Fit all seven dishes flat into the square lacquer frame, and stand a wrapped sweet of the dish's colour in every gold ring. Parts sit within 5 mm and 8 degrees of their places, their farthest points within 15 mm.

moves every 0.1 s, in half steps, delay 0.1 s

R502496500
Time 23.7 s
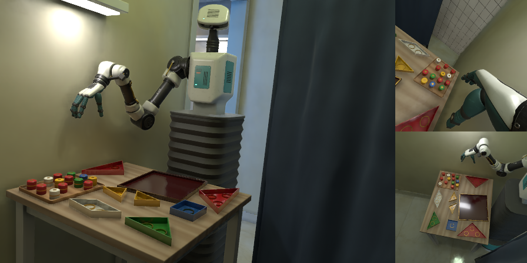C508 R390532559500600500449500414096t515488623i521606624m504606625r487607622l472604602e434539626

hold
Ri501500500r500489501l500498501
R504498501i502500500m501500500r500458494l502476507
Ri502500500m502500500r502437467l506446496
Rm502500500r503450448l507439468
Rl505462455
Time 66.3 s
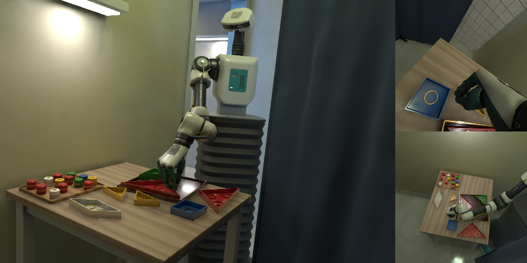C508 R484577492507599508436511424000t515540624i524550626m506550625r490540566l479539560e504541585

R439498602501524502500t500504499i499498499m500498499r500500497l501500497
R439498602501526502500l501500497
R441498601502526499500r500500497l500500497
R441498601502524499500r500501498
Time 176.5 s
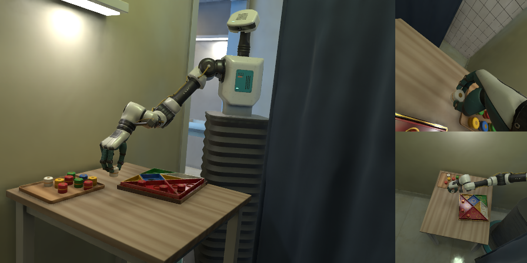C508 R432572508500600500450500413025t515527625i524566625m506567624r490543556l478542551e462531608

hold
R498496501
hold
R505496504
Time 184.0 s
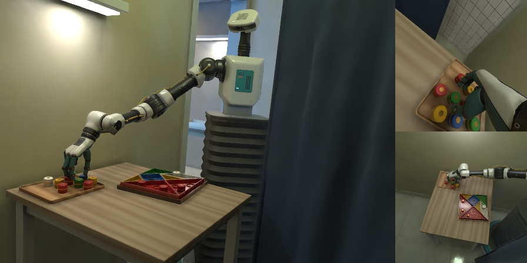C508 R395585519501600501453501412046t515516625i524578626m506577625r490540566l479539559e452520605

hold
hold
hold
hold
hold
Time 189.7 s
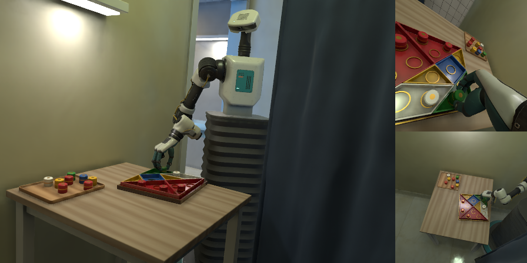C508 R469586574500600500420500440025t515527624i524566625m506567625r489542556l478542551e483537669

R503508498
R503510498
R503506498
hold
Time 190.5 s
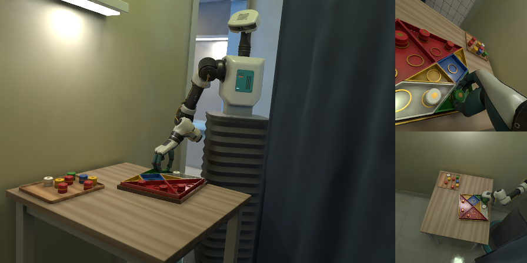C508 R469589574499600500420499440025t516527624i524566625m506567625r490543556l478542551e485538669

Rt501509498i500495499m500496499
R503496498t500503500i500498500m500499500
Rt500499500i500501500m500501500
R503494498t500497500i499503500m500503500
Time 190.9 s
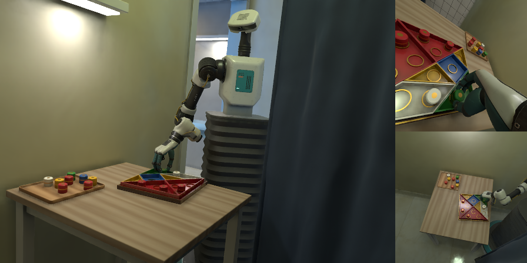C508 R469588574499600500420499440026t516526625i524567626m506567625r490543556l478542551e485538669

R502482499t500495500i500505500m500505500
R498468494t500490500i500510500m500510500r500498503l501498502
R481460472t499493500m500507500r500499503l500499503
R461460447r500498507l501498506
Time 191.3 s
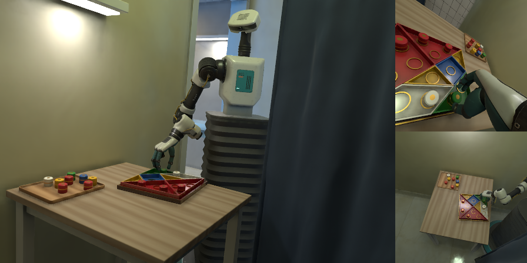C508 R469584573499600500420499440041t516518625i524575626m506575625r490542558l478541552e483537669

R443468425500498500500i500501500
R433482415r500500504l500500503
R428490414r500500502l500500502
R426494418500498500500r500500502l500500502
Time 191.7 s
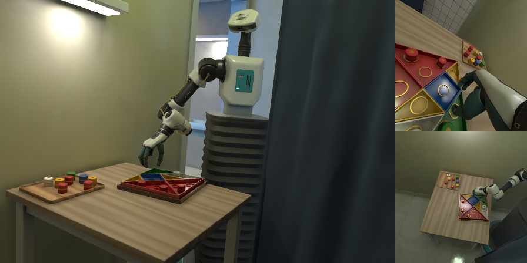C508 R454579555500600500421500439046t515516624i524577626m506577625r490541564l478540558e460531651

R425496423m500501500
R418496428
R412496432500498500500
R406498439
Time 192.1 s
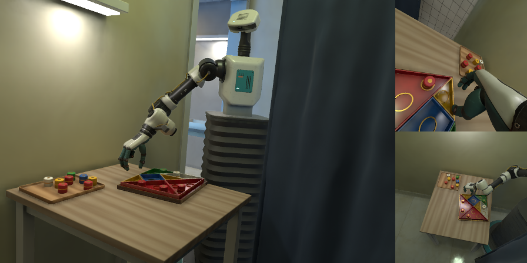C508 R436579540500600500422501438046t515516624i524577626m506578625r490541566l478539559e452526637

R401498449
R400500458498498501500
R404506464
R415514472
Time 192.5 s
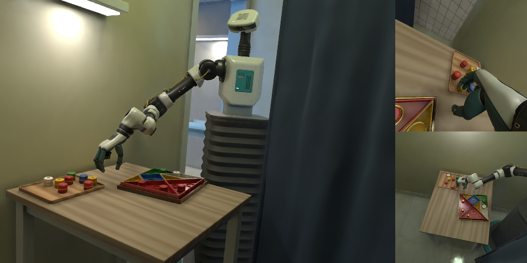C508 R415580530501600500422501437046t515516624i524577626m506578625r490541566l478539559e449523626

R440520483
R465522492
R488516496
hold
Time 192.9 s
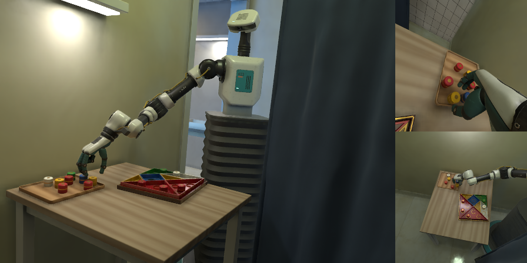C508 R406584528501600500422501437046t515516624i524577626m506578625r490541566l478539559e451524620

R503498501
R502498503500498500500
hold
hold
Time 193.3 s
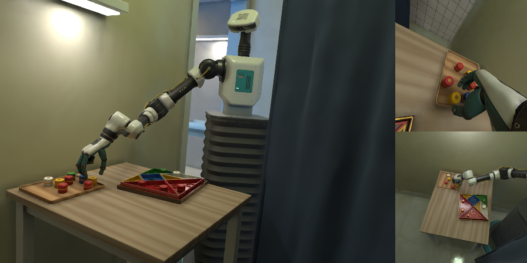C508 R406584528501600500423500436046t515516624i524577626m506578625r490541566l478539559e452525619

hold
hold
hold
R502496503
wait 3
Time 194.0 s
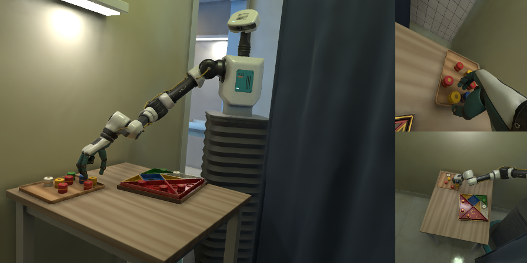C508 R406584528501600500423500436046t515516624i524577626m506578625r490541566l478539559e452525620

R501508502t500505500i500494499m500495500
R502520503499502503500
R502522503t500505500i500494500
R503514501t500504500i500496500m500495500
Rt500504500i500496500
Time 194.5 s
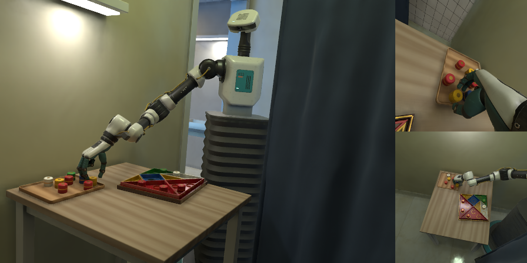C508 R406588528500600500423500437037t515521624i524571625m506573625r490541566l478539559e454527619

R503500501t500504500i500495500m500496500
Rt500505500i500496500m500495500
Rt500505500i500495500
R503494501t500499500i500501500m500495500
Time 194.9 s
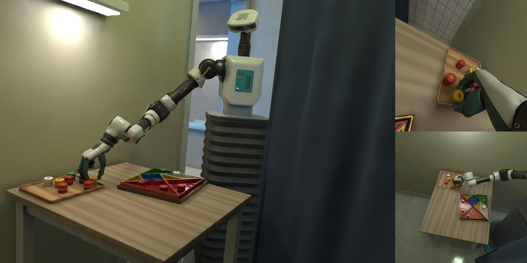C508 R405589528500600500423499437028t515525625i524567625m506568625r490541566l478539559e454527619

R501490502t500504499i499498500m500499500
R501480502t501509498i499496499m500498499r500500499l501500499
R506466501t501513497i499495498m500498498r500500497l501500497
R517448503500498500500t501509498i499496499
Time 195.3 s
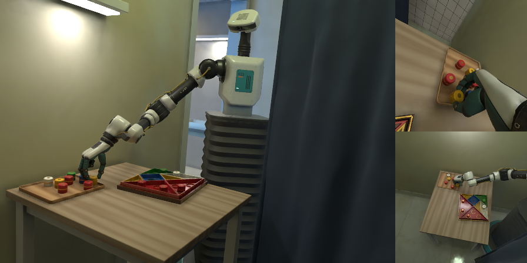C508 R405588528500600500422500437027t515525625i524567626m507566626r490541565l478539559e454527619

R535438508t500510498i499494499m500496499r500500497l501500497
R564444512500496500500m500495499r500500497l501500498
R592462517502492499500t500511498l501500498
R605478522502492499500t501512497i499493498m499494498r500500497l500500498
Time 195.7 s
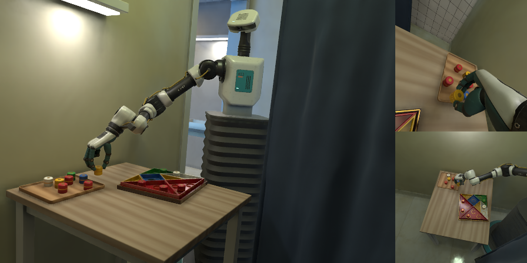C508 R412577529499600500424499436026t515526624i524567626m507567625r490541562l479539556e447521626

R608490522500492500500l500500498
R606498523500492500500r500501497l500500498
R606498526502492499500l500501498
R604498530502492499500
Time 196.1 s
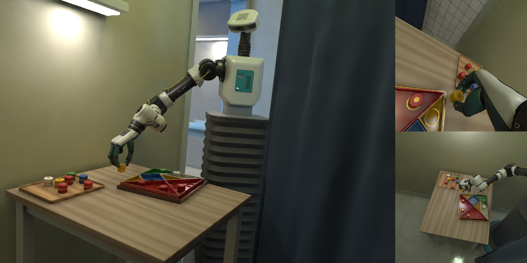C508 R434575534499600500427499431025t515526624i524566626m506566625r490541559l479539553e450524633

R604498535502490499500
R602500539500490500500r500501499l500501499
R599500541500490500500
R596504548502490499500
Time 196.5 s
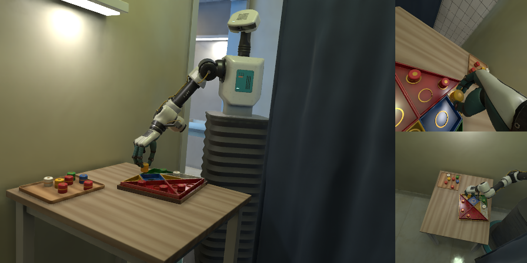C508 R456575541499600500432499427025t515526624i524566626m506566625r490541557l478541552e463536640

R593510550502490499500r499501499
R580526545500492500500
R560542534500494500500
R533546519
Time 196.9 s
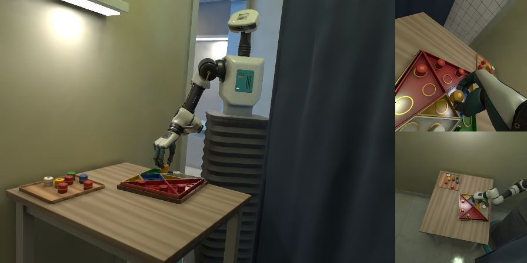C508 R474577551499600500437499422025t515526624i524566626m506566625r490543556l478541551e486546649

R512540506501498497500
R502522499
R501506497
hold
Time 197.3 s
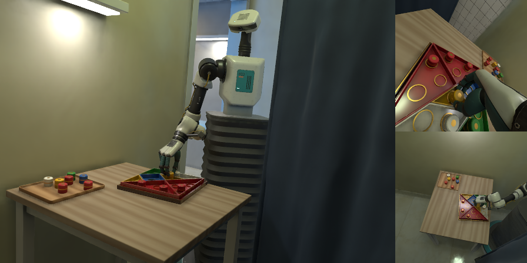C508 R478586554500600500438500421025t515526624i524566626m506566625r489543556l478541551e493547653

hold
R502498499
R502498499
hold
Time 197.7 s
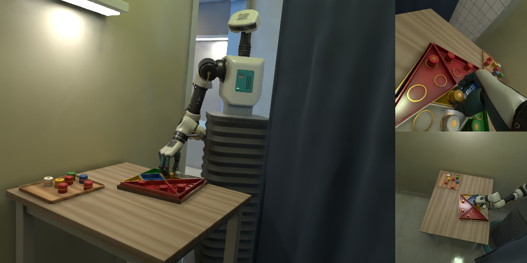C508 R478586554500600500438500421025t515526624i524566626m506566625r489543556l478541551e493547653

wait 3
R503498498
hold
R501498497
hold
